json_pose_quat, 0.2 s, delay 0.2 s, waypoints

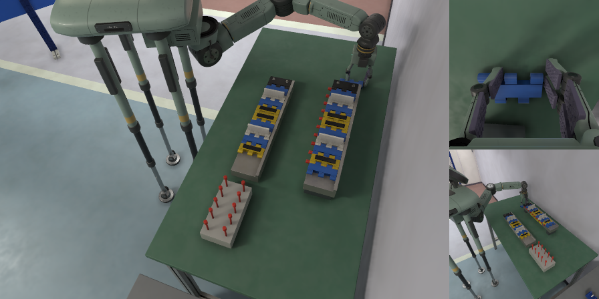R 837 -70 19, 0 0 -100, 97 -25 0, 60. Base. Camera 418 -1124 1035, -9 58 -81, 100 3 -9
{"arm": {"position": [0.837, -0.070, 0.019], "rotation": [0.002, 0.791, 0.612, 0.000], "gripper": 0.060}, "base": [0.000, 0.000, 0.000]}

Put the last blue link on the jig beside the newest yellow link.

{"arm": {"rotation": [0.002, 0.794, 0.608, 0.000]}, "base": [-0.001, 0.000, -0.001]}
